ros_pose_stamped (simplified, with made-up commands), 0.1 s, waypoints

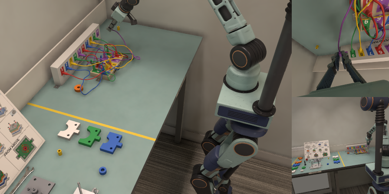R 740 -188 1055, 56 -20 -80, 9 98 -18, 10. Base. Camera 27 1138 1928, 27 -69 -68, -93 -36 0
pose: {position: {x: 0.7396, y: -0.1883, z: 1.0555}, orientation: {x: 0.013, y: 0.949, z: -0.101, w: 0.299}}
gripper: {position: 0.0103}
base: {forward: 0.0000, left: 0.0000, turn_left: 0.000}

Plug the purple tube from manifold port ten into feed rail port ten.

pose: {position: {x: 0.7525, y: -0.1850, z: 1.0325}, orientation: {x: -0.028, y: 0.943, z: -0.115, w: 0.312}}
gripper: {position: 0.0000}
base: {forward: 0.0000, left: 0.0001, turn_left: 0.000}
